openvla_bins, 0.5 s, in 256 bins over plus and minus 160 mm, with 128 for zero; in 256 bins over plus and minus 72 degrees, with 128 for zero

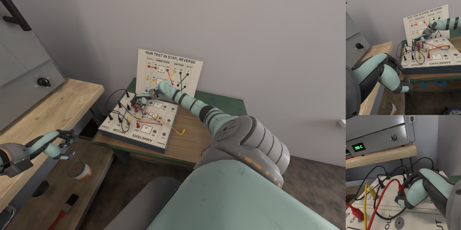R -210 -34 633, -44 90 -9, -90 -42 15, 3, tips 15 26 90, 15 46 92, 6 37 53. L -303 101 365, 35 48 80, 24 78 -57, 11, tips 14 -22 90, 14 -57 92, 6 -36 62. Base. Head -46 46. Camera 608, 11 -61 -79

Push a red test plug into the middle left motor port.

128 130 130 128 128 128 0 128 130 127 128 127 127 128 128 128 128 128 128 128 128 128 36 128 128 128 128 128 128 128 128 128 128 128 128 128 128
